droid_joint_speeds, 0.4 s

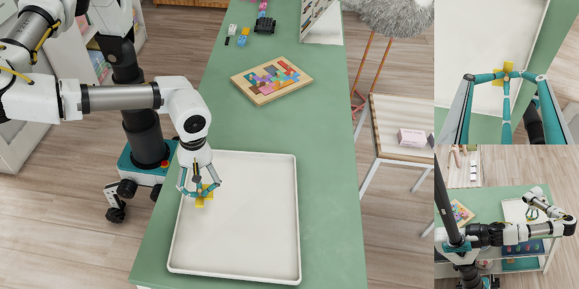R joints 63 89 -80 120 80 -75 -135, 403 -492 896, 0 0 -100, -98 22 0, 8, tips 0 -10 199, 9 5 199, -10 6 199. Torso joints 413. Base. Camera 573 -977 1660, -15 65 -75, 98 19 -3

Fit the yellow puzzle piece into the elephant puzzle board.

[0.01, -0.01, 0.01, 0.03, 0.00, -0.02, 0.03, 1.00, 0.000, 0.000, 0.000, 0.003, 0.003, 0.002, -0.001, 0.002, 0.000, 0.000, 0.000, 0.000, 0.000]
